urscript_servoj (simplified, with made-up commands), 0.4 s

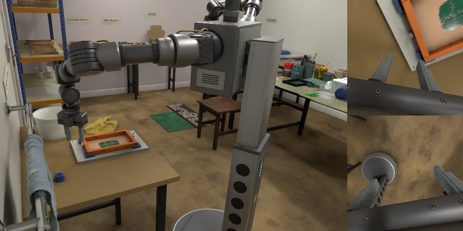R joints -5 118 9 132 -73 22 139, 327 -480 341, 0 0 -100, 0 -100 0, 110. L joints 86 52 -111 84 -64 2 52, 529 440 88, 2 -5 -100, -94 -33 0, 48. Torso joints 830. Base. Camera -336 1177 643, 44 -82 -37, -87 -49 4
right: servoj([-0.0906, 2.0523, 0.1649, 2.3011, -1.2780, 0.3917, 2.4221])
right: rq_move(0)
left: servoj([1.5059, 0.9009, -1.9326, 1.4584, -1.1158, 0.0376, 0.9064])
left: rq_move(143)
set_torso([0.830])
set_base([0.000, 0.000, 0.0000])

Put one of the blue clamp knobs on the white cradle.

right: servoj([-0.0942, 2.0511, 0.1644, 2.3006, -1.2769, 0.3877, 2.4218])
left: servoj([1.4086, 1.1485, -1.8153, 1.5033, -1.0517, -0.0300, 1.5011])
set_torso([0.831])
set_base([0.000, 0.000, 0.0003])
